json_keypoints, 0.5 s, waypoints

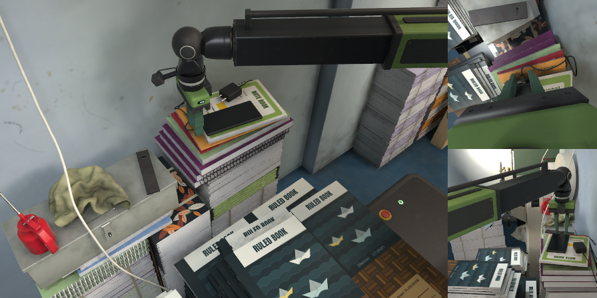R 549 663 869, 0 0 -100, 98 -22 0, 31. Camera -118 1062 1629, 54 -40 -74, -61 -79 -2
{"arm": {"points": [549.1, 662.5, 989.3, 524.7, 668.4, 869.2, 574.2, 657.3, 869.3]}}

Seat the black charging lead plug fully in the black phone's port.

{"arm": {"points": [549.1, 662.8, 1017.1, 524.7, 668.7, 897.1, 574.1, 657.1, 897.2]}}
